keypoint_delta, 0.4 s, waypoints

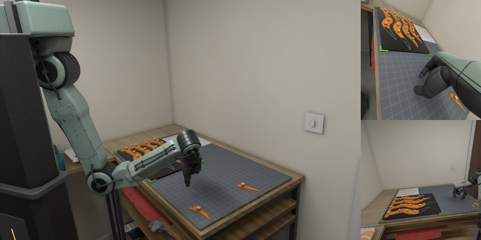R -3 552 944, -5 100 5, 18 -4 98, 15, tips 20 32 149, 21 80 150, 8 52 89, -13 48 80. Base. Camera 628, -2 29 96, 100 7 0

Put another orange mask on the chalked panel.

R524511385506501501522502486t500500500i500500500m500500500r500500500 B500500500
